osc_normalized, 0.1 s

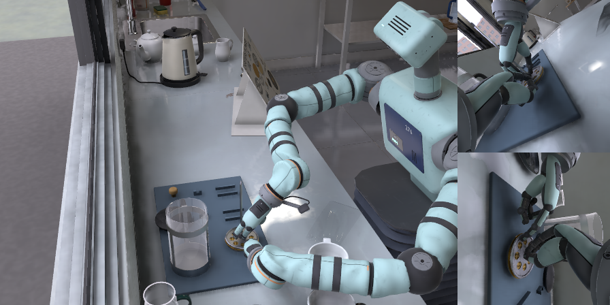R 602 77 39, 25 -38 -89, 83 55 0, 2, tips 15 33 103, 19 43 104, 5 53 106. L 602 158 9, -2 -33 -94, -15 93 -33, 0, tips 28 -66 79, 24 -93 102, 5 -34 54. Base. Camera 866 1032 889, -20 -83 -52, -97 25 -2

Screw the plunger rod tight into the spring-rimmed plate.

[-0.006, -0.003, 0.001, 0.001, 0.006, 0.335, 0.65, -0.006, -0.020, 0.003, 0.003, 0.031, 0.004, 0.000, 0.011, -0.001, -0.001, -0.003, 0.001, 0.000, 0.000, 0.000, 1.00, 0.000, 0.000, 0.000, 0.000, 0.000, 0.000, 0.000, 0.000, 0.000, 0.000, 0.000, 0.000]
